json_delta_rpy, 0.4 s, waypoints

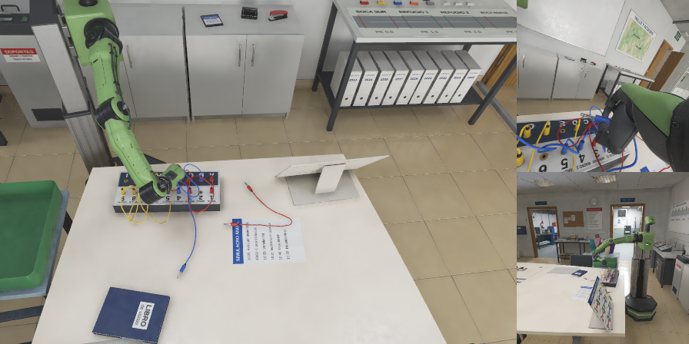R 196 -598 218, 8 39 -92, 77 56 31, 2, tips 17 35 106, 19 58 108, 6 46 62, -10 43 56. Base. Camera 101 -1501 1358, 29 57 -77, 93 -36 8

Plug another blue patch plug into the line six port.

{"arm": {"position": {"x": -7.2, "y": 14.2, "z": 8.9}, "rotation": {"roll": -13.6, "pitch": -23.3, "yaw": 23.9}, "grip": 0.00, "thumb": {"thumb_x": 2.6, "thumb_y": 16.1, "thumb_z": -8.4}, "index": {"index_x": 2.8, "index_y": -15.1, "index_z": -9.6}, "middle": {"middle_x": 0.0, "middle_y": 0.0, "middle_z": 0.1}, "ring": {"ring_x": 0.0, "ring_y": 0.7, "ring_z": -0.7}}}
